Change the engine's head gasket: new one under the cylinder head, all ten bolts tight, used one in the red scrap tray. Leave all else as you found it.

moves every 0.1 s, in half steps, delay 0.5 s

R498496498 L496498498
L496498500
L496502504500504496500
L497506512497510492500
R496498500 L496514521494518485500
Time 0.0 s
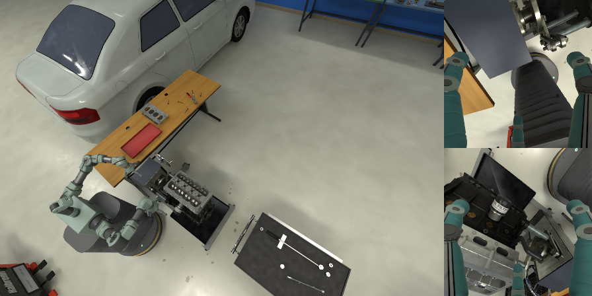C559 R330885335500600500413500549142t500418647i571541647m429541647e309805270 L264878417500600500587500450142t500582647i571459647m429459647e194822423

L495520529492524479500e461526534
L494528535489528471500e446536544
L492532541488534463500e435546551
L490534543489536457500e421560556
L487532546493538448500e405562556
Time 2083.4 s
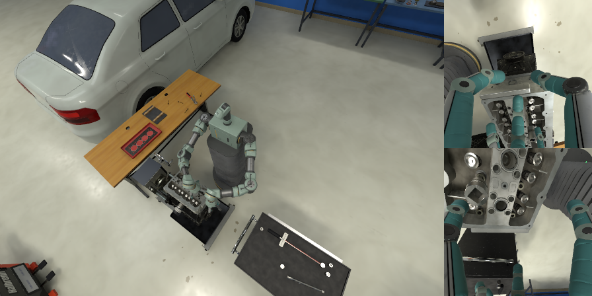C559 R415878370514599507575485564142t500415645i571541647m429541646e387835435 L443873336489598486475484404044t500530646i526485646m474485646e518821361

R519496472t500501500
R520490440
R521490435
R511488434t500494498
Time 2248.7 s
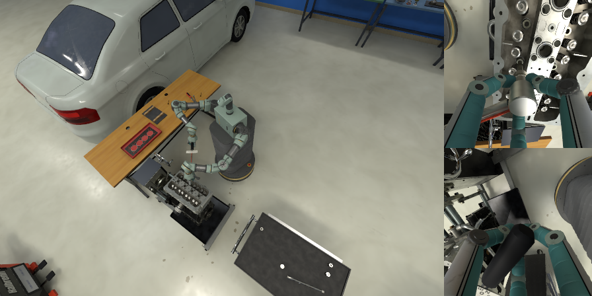C559 R383898494482597485598519508006t500488647i509506647m491506646e361822563 L394883395490598486512487402015t500521646i512495645m488495646e469841409

R384474452503464508500t500506497 L504494502503464506500
R390474445503464506500 L502492502505464506500
R395472441503464506500m500493499 L504494502505466506500
R408476443503468506500t500506498 L502494502503468506500
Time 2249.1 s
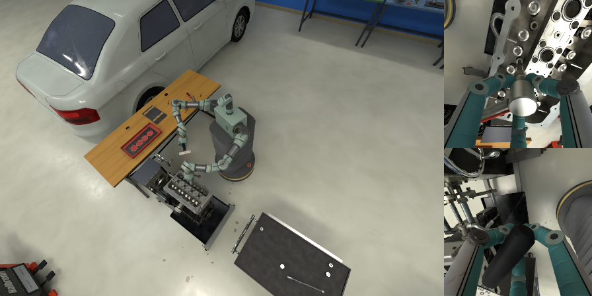C559 R361895490483597483593522529006t500488647i509505646m491506646e360827569 L393883395490598486533490406015t500521646i512495645m488495646e469840409

R431478453501474506500 L504494502502474504500
R454484465501482506500 L504494502500480502500
R469484477498488504500m501492498 L504494502500486502500
R478488482500492504500t500507497i499498500 L502494504500490502500
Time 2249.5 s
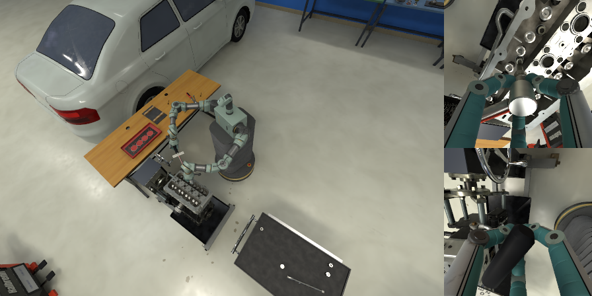C559 R343892482483597482585523547005t500489647i509505646m491506647e360830565 L393883395490598486551493414015t500521646i512495645m488495646e469839409

R487488489498496502500
hold
hold
Rm501492497
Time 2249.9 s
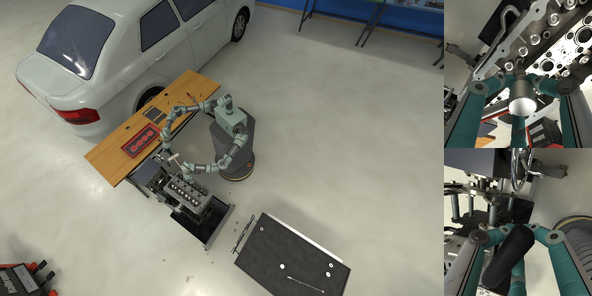C559 R331889474484597481576525560006t500489647i509505646m490506647e361833554 L393884395490598486563495423015t500521646i512495645m488494646e469838409

Rt500508496m502491497
R504494502
R504496502498500502500 L504498502498500502500
R504500502496500504500 L504502502496500504500
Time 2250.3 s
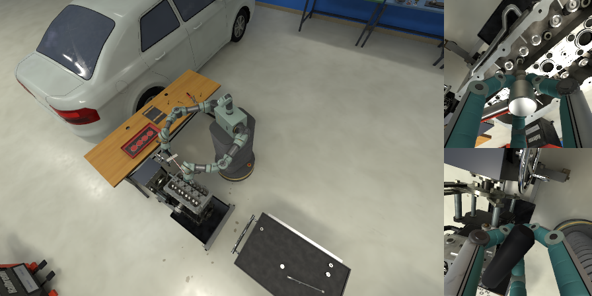C559 R328889472483597480574526562006t500489647i509506647m490506647e362833551 L393884395489598486566496425015t500521646i512495645m488494646e469838409

R504502502 L504506502
R504502502498502502500m501491498 L502506502
R502502500i499497499 L502504502
R502504500 L502504500
R502504500 L502504500
R502504502i499497498 L502504500
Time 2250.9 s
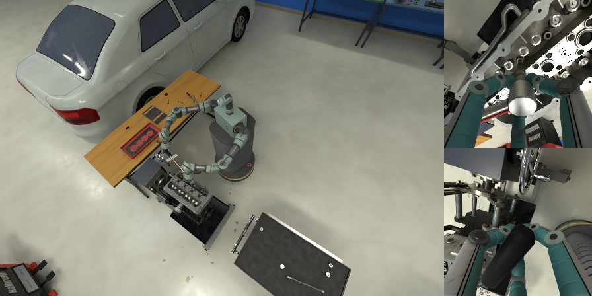C559 R328889472482596479573527562005t500490647i509506647m491506647e361834552 L393884395488598485565496425015t500521646i512495645m488494646e470839408

R502506502m502490497 L502506502
R502506502 L502506502
Ri499498499
hold
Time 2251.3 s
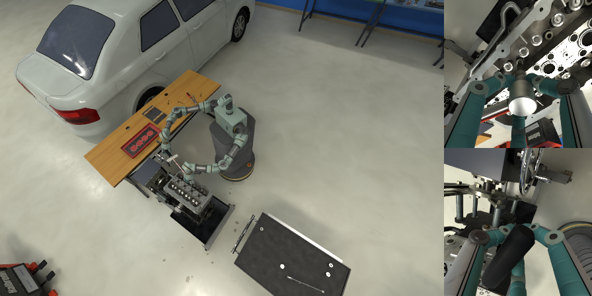C559 R328891471481596479574528562005t500490647i509505647m491506647e361835552 L393886394488598485565496424015t500521646i512495645m488494646e470840408

hold
R520504514500508498500i499498500 L506496503498504500500
R537514526500514496500 L506496503496510498500
R554524539500518496500t500508496 L509496505496518498500
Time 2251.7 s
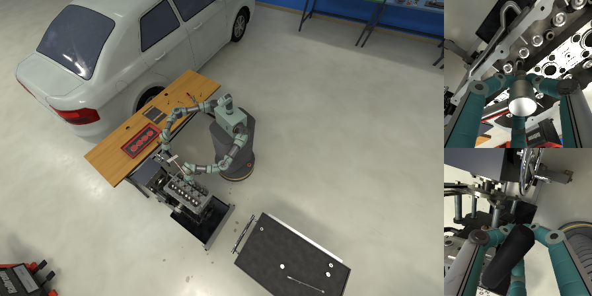C559 R328893471481596479573528562005t500490647i509505646m491506647e361836551 L393888394488598485565496424015t500521646i512495645m488494646e470841408

R565528543499522494500t500509496i499499500 L508494503496522498500
R579534548499524494500 L508494503498524496500
R588532551499528492500t500510496i501501501m500496499 L506494501498526496500
R598528552499528492500i501502500m499500500e496496539 L506494501497526494500
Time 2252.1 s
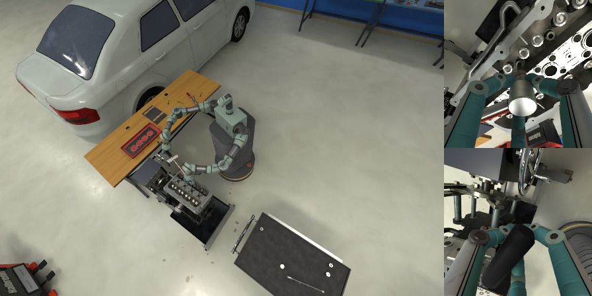C559 R329894472481596479575528560005t500489647i509505646m491505647e361836552 L393888394487598484565496424015t500521646i512495645m488495646e470841408

R602522550497528494500t500511495m498503501e499486526 L508494501495528494500
R605518545497528494500m499504501e500488518 L508494501495528494500t501466477m527523474
R609518541497528494500m499504501 L508494499496530496500
R611516539497528494500m501504501 L508494499498528496500
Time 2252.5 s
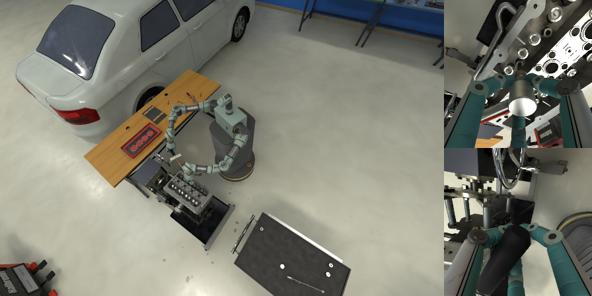C559 R338899479481596481583526550003t500488647i508503646m492499645e360837559 L393889395487598484554494416015t500521646i511495645m488495646e471842407

R614516534500528496500 L508494501498528496500
R616514530498528496500 L506494501496528496500
R619514526497528494500t500511496 L506494501496530496500t501466477i471526470m528522474
R621514522497528494500 L508494499496530496500
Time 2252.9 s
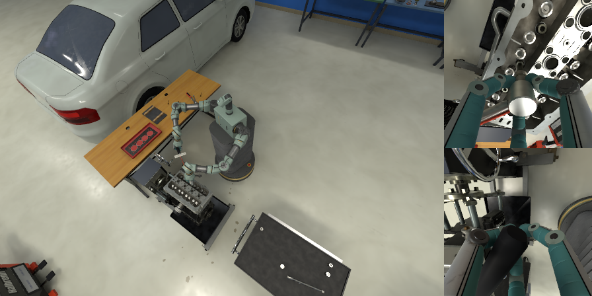C559 R353902486481597482591524535004t500489646i509505646m491502646e359834566 L393889395488598485539491408015t500521646i511494645m487495646e471843407

R622514515499528494500 L508494499498528496500
R626512511500530496500 L506494499498528496500
R627512507498530496500t500513495 L506494501496528496500
R627510501498528498500t500514494 L506494501496530496500
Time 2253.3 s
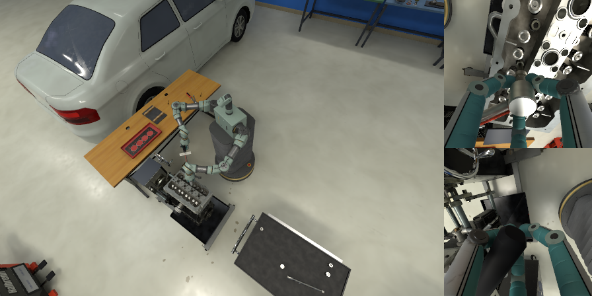C559 R370905491481597484596522518005t500489646i509505646m491505647e359832566 L394889394487598485523488403015t500521646i511494645m487495646e472844407

R626510497498528498500 L508494501496530496500
R626508491500528498500t500515494 L506494499498530496500
R626508489500528498500 L506494499498528496500
R607506487500522498500t500516493 L506494501498524498500
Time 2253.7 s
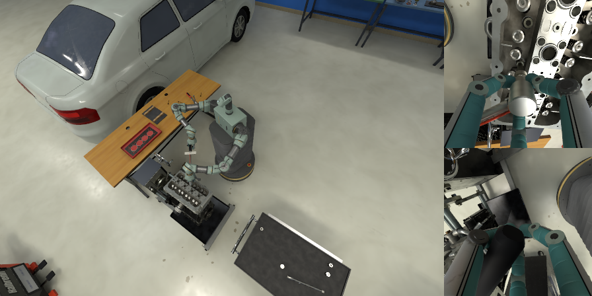C559 R387907493482597485598519501006t500487647i509505646m491505647e361829559 L394889394487598486506487401015t500521646i511494645m487495646e472845407

R587504489500516500500t500517493 L506494501498518498500
R565500491500512500500t500518492 L506494501498512500500i472527470m528521474
R554500494502508502500 L504494502498508500500
R542498496t500518492
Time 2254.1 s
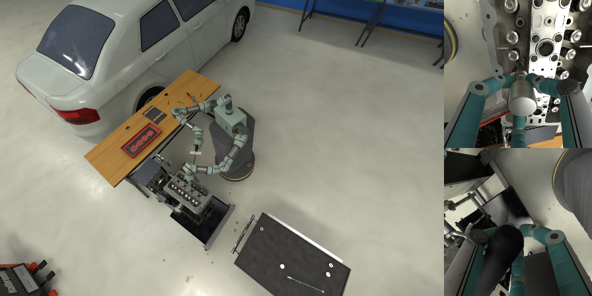C559 R406909492482597487597515482006t500487648i509505646m491505647e367825539 L394889394488598486486485402015t500521646i511494645m487495646e472845407

R534498498502502504500t500519492
Rt500519491
R526498499
Rt500520491
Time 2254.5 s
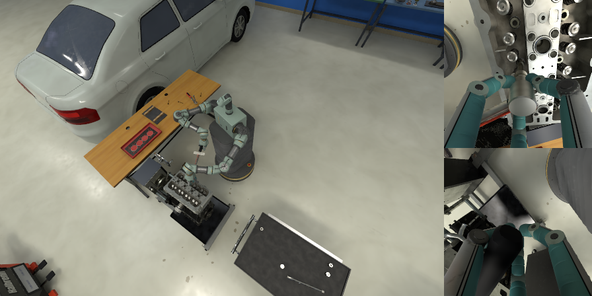C559 R415910490483598487596513474006t500487648i509505646m491505647e371824530 L394889394487598487478484404015t500521646i511494645m487495646e472846407

R522498500 Lm529520474
R499496506503494506500 L504494502500492500500
R473492511505486508500t500520491 L502494502500486500500
R451486515505480508500 L500492502500478500500
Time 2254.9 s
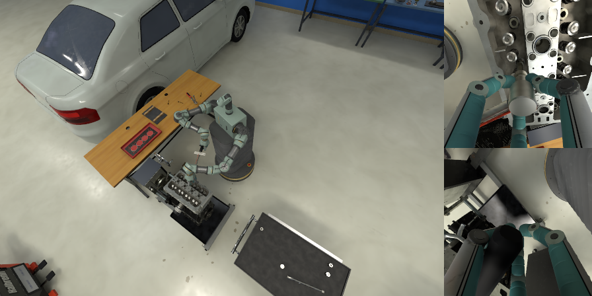C559 R416910490483598487595513473006t500488647i509505646m491505647e371824529 L394889394487598486477484404015t500521646i511494645m487495645e472846407

R448478518505478508500e469502568 L500490504502478500500
R463464516t500512494 L502484504
R485456512t500508495 L505478506
R501452508501498506500t500506496 L506472503498498500500
R505458508500498504500t500504497 L509470505
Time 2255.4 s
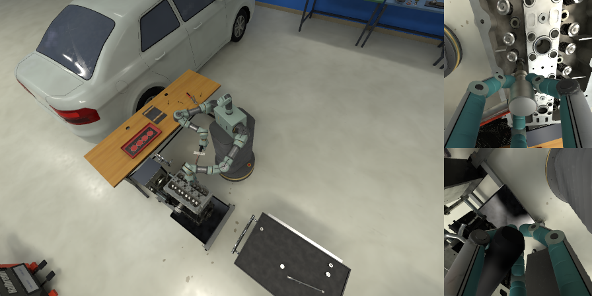C559 R413910491483598487596513476003t500492646i509505646m491505647e369825533 L394889394488598486480484403015t500521646i511494645m487495645e471846408

R489464507500494504500t500502497m500496499 L506474503498494500500
R469476509502490502500t500501498m500495499 L504482504500490502500
R447482510502486502500t500500499 L500488504500484502500
R435486509500484502500t500499500m500495499 L498492504500482502500
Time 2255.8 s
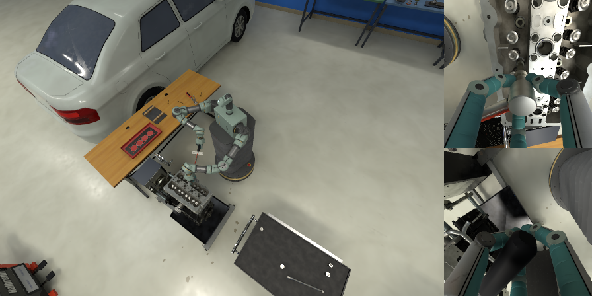C559 R406905493483598487598515486001t500498644i509508647m491508647e366822543 L394887394490599486490485402015t500521646i512495645m489494645e469843409

R426486506500480504500t500499500 L500492504500480502500
R418486503500476504500t500499500i499499500m501495498 L500492504500476504500
R407484498503474506500t500499500 L502494504503474506500
R399484494503472506500t500499500 L502494502503470506500
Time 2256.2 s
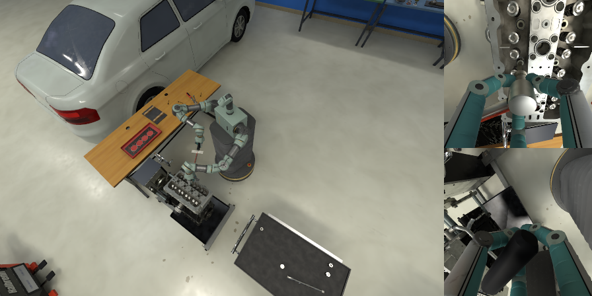C559 R403900494481597487598517490002t500496644i510507647m491507647e365819548 L395884395490598486494485401015t500521646i512496645m489494645e470841409

R388480488503468506500t500499500 L502494502502468504500
R382478482503466506500 L502494502502466504500
R379476474503464506500 L502494504503466506500
R380476468503464506500t500501500m501497500 L502494502503466506500m527522475
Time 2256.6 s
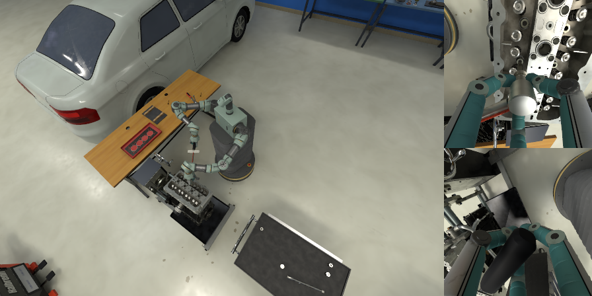C559 R390898495482597486598519503003t500493645i509506647m491505647e362823560 L394883395490598486507486401015t500521646i512496645m489494645e469840409

R383476460503464506500t500501500 L502494502503466506500
R387476454503464508500 L502494500503464506500
R390474447501464508500m501497499 L500494502503464506500
R395474443501466508500 L502494500503464506500
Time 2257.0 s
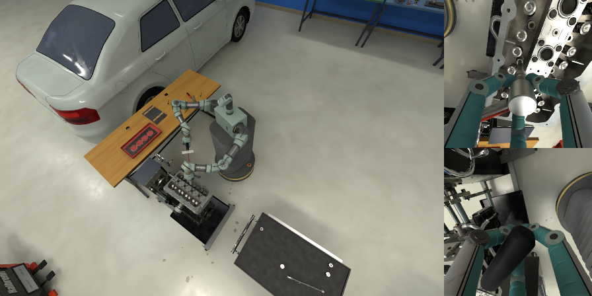C559 R372896493482597485596521519004t500490646i509505647m491505646e360826567 L394883395490599486523488403015t500521646i512496645m489494645e469839409

R412474447501470506500 L502494502502470504500
R431478455501476506500 L504494502502476502500
R454482467500482504500 L504494502500484502500
R469486477500488504500m502497499 L504492502500488502500
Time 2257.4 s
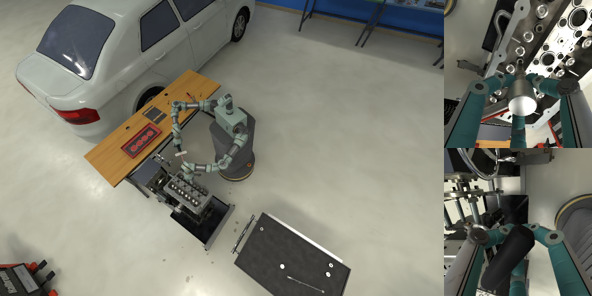C559 R351893486483597483589523539005t500489647i509505647m491505647e360830567 L393883395490598486543492410015t500521646i512495645m489494645e469838409

R480486482500492502500t500503499 L504492502500492502500
R482486484500492502500 L504492502500492502500
R489488489m502497498
R495492494
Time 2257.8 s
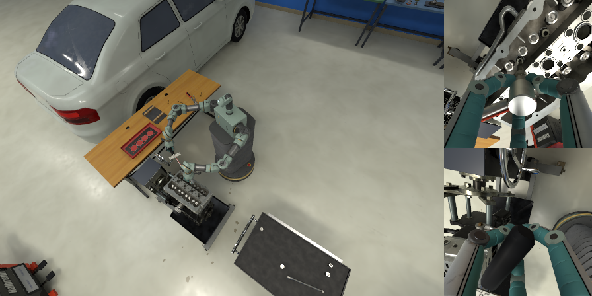C559 R334890477483597481579524556005t500489647i509505647m491505647e360833557 L393883395490598486560495420015t500521646i512495645m489494645e469837409

Rm502497498
hold
hold
R502498502 L502500502500500498500t501465477i470525471m526522475
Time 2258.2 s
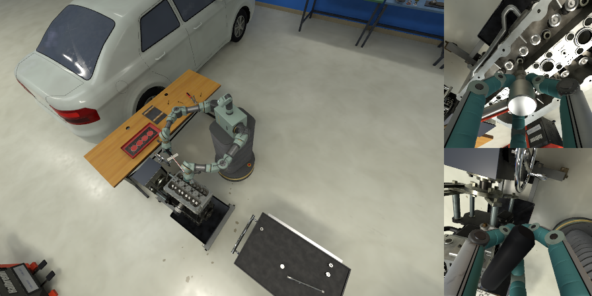C559 R329889473484597481575525561005t500489647i509505647m491505647e361834552 L393883395490598486565496424015t500521646i512495645m489494645e469837409

R502502502 L502504500502500498500
R502506500 L502508500
R502506500 L502508500
R502504500m501496499 L502506500
R502502502t500503499 L502504502
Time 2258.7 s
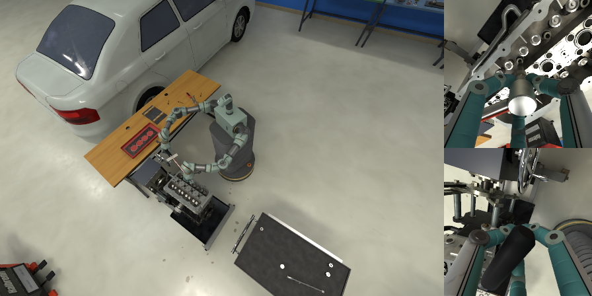C559 R328889472483597481574525562004t500490647i509505647m491505646e362834550 L393883395489598485566496425015t500521646i512496645m489494645e470837409

R502502502 L504504502
R502502502 L504504502
R502504500 L502506502
R502504500 L502506500
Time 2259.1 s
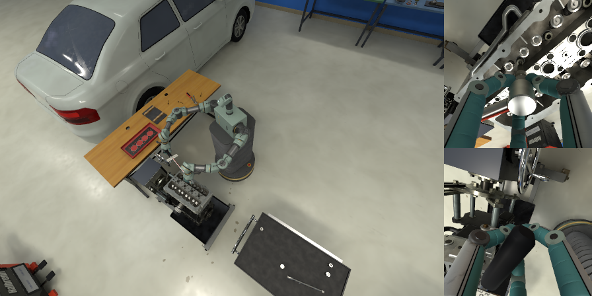C559 R328890471483597481574525562004t500490647i509505647m491506646e362836550 L393885394490599487566496425015t500521646i512495646m489494645e469838409

R502502500
hold
hold
hold
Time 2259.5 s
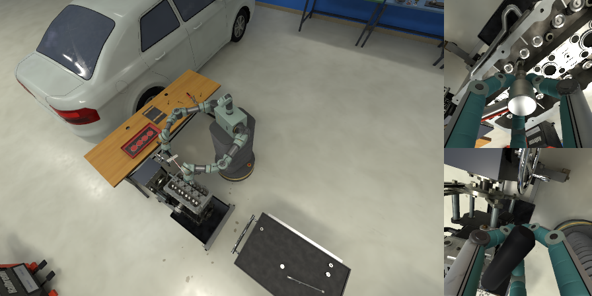C559 R328892471484597481574525562005t500490647i509505647m491506646e362837550 L393887394490599487566496425015t500521646i512495646m489494645e469839409

R520504514500506498500 L504496504498506500500
R537514528500512498500 L507496505496512500500
R555522541498518498500 L509498505494518501500
R565528545498522498500m501497500 L509498505492522501500
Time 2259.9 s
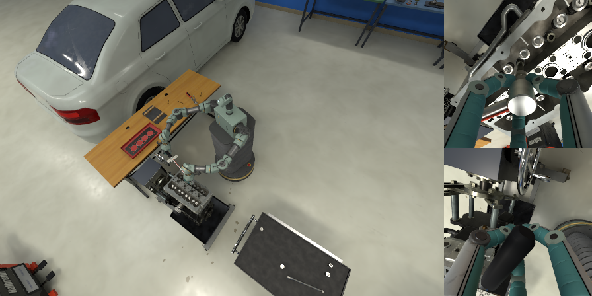C559 R327893471483597481574525562004t500490647i509505647m491506646e362837549 L392888394490599487566496425015t500521646i512495646m489494645e469840409

R578532550498524496500t500507497m500501501 L506496503494524501500
R592534555498526496500t500512495m499503501 L506496503494528499500
R605530557497528494500t500518493 L508496501496528496500
R615530558497528494500t500524491e496494541 L508496501496530496500
R618528554497528494500t500528490 L506496499496530496500
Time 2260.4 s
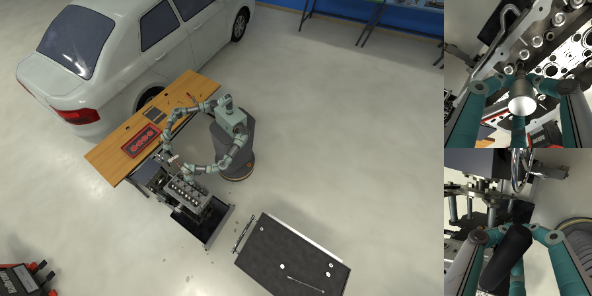C559 R332896474482597481579525556007t500484649i509505647m492502646e360838556 L393889394489598485560495420015t500521646i512495645m488495645e470841408

R622526550498528496500t500529489 L506496499496530496500
R625526545497528494500t500531488 L506496499496530496500
R627518539496530496500t500531487 L506496501496530496500
R632518534496530496500t500530487 L506496501498530496500t501465477i472527470m527520476
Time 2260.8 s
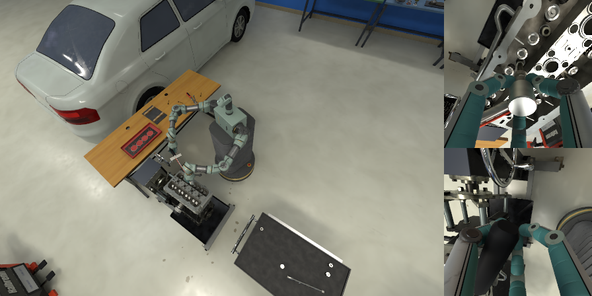C559 R344900482482597482587524543014t500474650i509505647m491504647e359837564 L393889395488598484547492412015t500521646i511494645m487496645e471842407

R636518530496528496500 L506496501498530496500
R639518526496528496500 L506496501498532496500
R639516522498528498500 L506496501496530498500
R504494500500500502500 L508494501500498500500
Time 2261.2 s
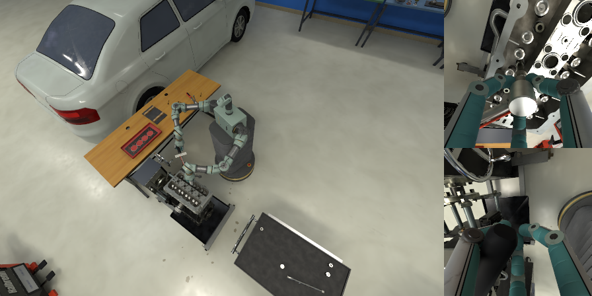C559 R357903488482597484593522529010t500481649i509505647m491505647e359835567 L393889394488598485534489406015t500521646i511494645m487496645e472842407

hold
R457486494500486504500
hold
Rt500513493 Li473527470m529520475
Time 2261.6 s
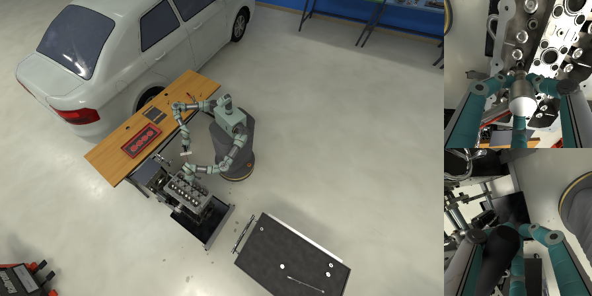C559 R376906492482597485598519510007t500485647i509505647m491505647e360832563 L394889394488598485514487402015t500521646i511494645m487496645e472843407

Rt500511494
Rt500510495
R535498508501500506500t500509496 L510496501498502502500
R558502516499500510500t500508496 L510496499498504502500
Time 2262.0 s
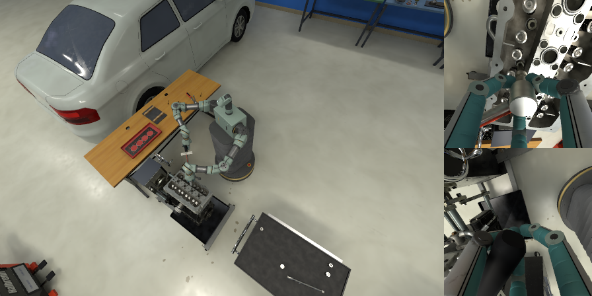C559 R372905491484598485598518512001t500497644i509507647m491506647e359833565 L394889394488598485518488402015t500521646i510495645m487496645e472843407

R577506520499504510500t500507496 L512498499498506502500
R580506518499508506500t500507496 L512498499498510500500
R580506516500512502500t500510495 L512498499498512500500
R578504514500512500500 L510496497498512498500i473528470m529519475
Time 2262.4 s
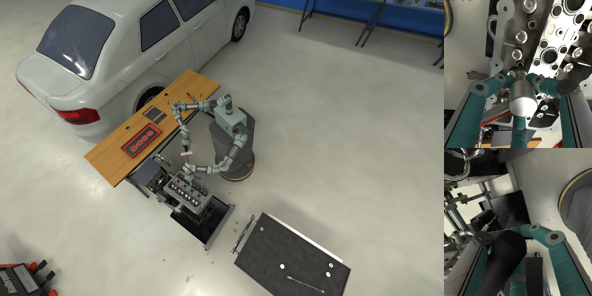C559 R372905491483597485597519512001t500496644i509507647m491506647e359833565 L394889394488598485517488402015t500521646i510495645m487495645e472843407

R578504514500512502500t500518493 L510496497498510498500
R576504512500510502500t500521492 L510496497498510498500
R572504513498510504500t500523491 L510498499498510500500
R570504511498508504500t500524490 L510498499498510500500
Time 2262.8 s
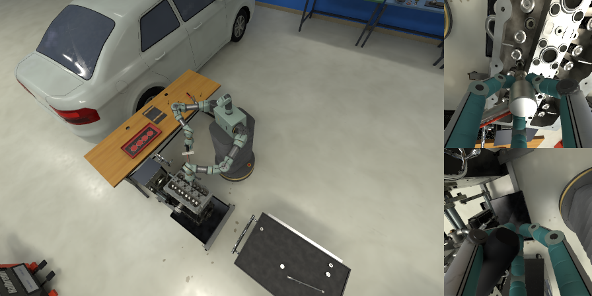C559 R379906493480597485597522509008t500486648i509506647m491505647e360832563 L394889394487598485513487402015t500521646i511494645m487495645e473844407

R504494500500500502500t500526490 L510492501500500500500
R496494500t500527489 L510492501500496500500
Rt500527489
R527498505t500522490
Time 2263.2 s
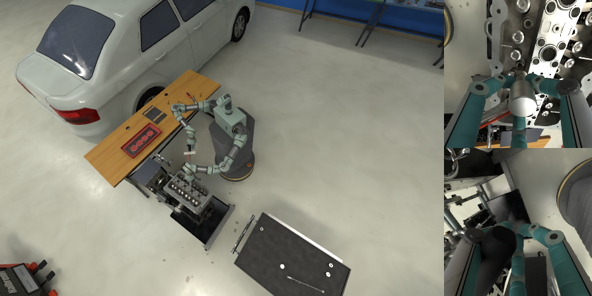C559 R385907493482597486598519503010t500482648i509505647m491505647e360831559 L394889394487598486507486401015t500521646i510494645m487495645e473844406

L510494501
R527496505501498506500t500517491 Li474529470m531518475
R513494507503490510500t500516492 L508494499500490502500
R497490508503480514500 L508494497502480502500
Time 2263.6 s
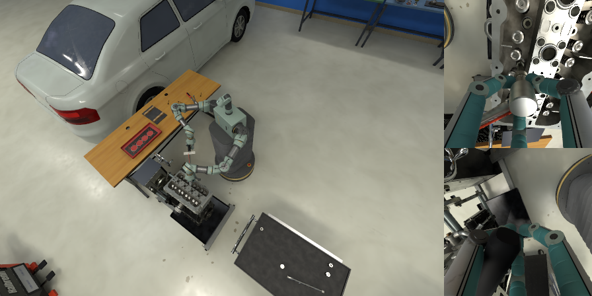C559 R382907493484598485599516503003t500492646i509505647m491505647e360831561 L394889394488598486507486401015t500521646i510494645m486495645e473844407

R481482506504476516500t500515492 L506494497502476502500
R472474503503478512500t500514493 L506492499502478500500
R482462502501486510500t500512494 L508486499
R496452504501492508500t500510495 L508480501500492498500
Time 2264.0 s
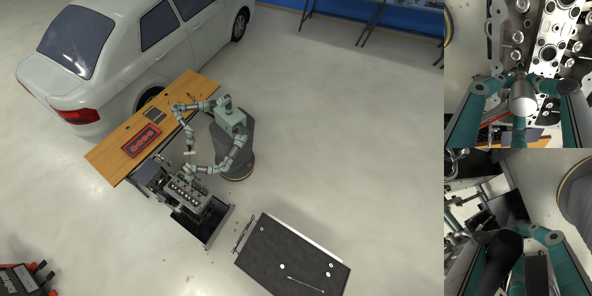C559 R382907493483597485598517503002t500493645i509505647m491505647e360831561 L394889394487598486507486401015t500521646i510494645m487495645e473844407

R509446507t500508495 L510476501
R513450509t500505496 L510476503
R519466506498504502500t500503497 L506474499498504500500
R531484509498510500500t500502498m502495499 L502480500498508498500i470527469m527521475
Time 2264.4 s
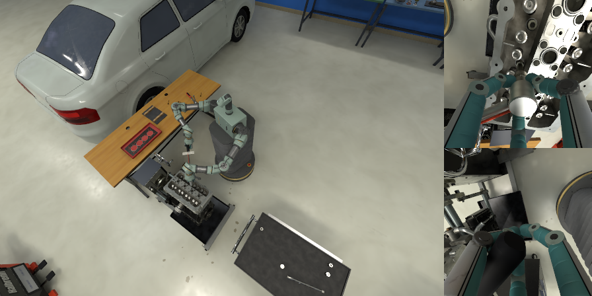C559 R377905493481597486596521516001t500496645i509506647m491506647e360831563 L394888394488598486520488403015t500521646i511495645m488494645e472843407

R547496511498514498500t500501498m502495498 L502486500496514498500
R558500512498518498500t500500499m503494498 L504490502496516496500
R555500510498516498500t500499500m503494498 L506492501496516498500
R547500507498512498500t500499500m503494498 L506494501498512498500
